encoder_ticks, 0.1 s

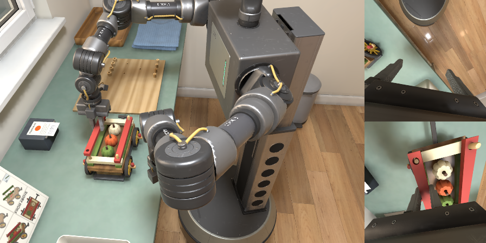R joints 97 3 -112 76 -64 12 89, 583 -31 911, 4 11 -99, -97 26 -1, 21. L joints 114 45 -125 140 -66 -3 -157, 364 299 940, 0 0 -100, -41 91 0, 110. Torso joints 738. Base. Camera 394 807 1761, -12 -68 -72, -99 17 0
3156,2087,775,2912,1318,2182,3066,21,3344,2563,621,3643,1301,2018,263,110,738,0,0,2048

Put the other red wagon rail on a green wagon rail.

3155,2089,776,2916,1319,2180,3068,0,3344,2563,621,3643,1301,2017,263,110,738,0,0,2048
